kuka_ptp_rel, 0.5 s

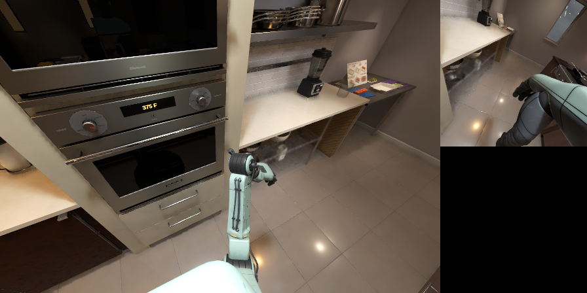R joints -63 20 119 -31 -112 50, 399 431 1103, -1 17 -99, 100 -6 -2, 102, tips 20 -4 149, 27 116 150, 5 117 150, -16 117 145. Torso joints 748. Base. Head 66 42. Camera 64 77 1735, 30 68 -67, 91 -41 0

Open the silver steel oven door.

PTP_REL {A1 0.01, A2 0.99, A3 0.79, A4 8.79, A5 2.43, A6 19.30}
GRIP(63.0)
SET_thumb({thumb_x 0.1, thumb_y 17.2, thumb_z 0.5})
SET_index({index_x -0.1, index_y -16.1, index_z 0.4})
SET_middle({middle_x 0.1, middle_y -18.0, middle_z 0.0})
SET_ring({ring_x 0.1, ring_y -18.0, ring_z 0.0})
